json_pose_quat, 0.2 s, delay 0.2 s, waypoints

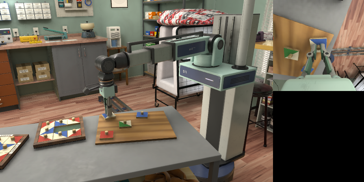R 725 73 39, 0 0 -100, -4 -100 0, 12. Base. Camera 1031 948 475, -44 -83 -34, -88 47 -3
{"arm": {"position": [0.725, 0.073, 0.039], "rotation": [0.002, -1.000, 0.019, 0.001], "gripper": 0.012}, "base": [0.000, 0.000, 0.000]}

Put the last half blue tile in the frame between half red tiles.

{"arm": {"position": [0.747, 0.075, 0.069], "gripper": 0.000}, "base": [0.000, 0.001, 0.000]}
